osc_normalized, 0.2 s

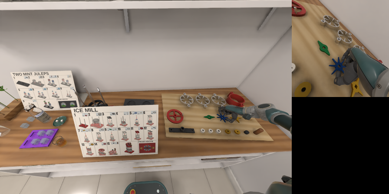R 488 -586 24, 0 9 -100, 95 30 2, 27, tips 16 18 107, 16 76 108, 6 43 74, -10 40 66, -21 39 59. Base. Head -3 46. Camera 133 -11 631, 69 -3 -72, -5 -100 0

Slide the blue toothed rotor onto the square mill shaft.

[0.001, 0.000, -0.008, 0.000, 0.000, 0.000, 0.44, 0.000, 0.000, 0.000, 0.000, 0.000, 0.000, 0.000, 0.000, 0.000, 0.000, 0.000, 0.000, 0.000, 0.000, 0.000, 0.000, 0.000, 0.000, 0.000, 0.000]
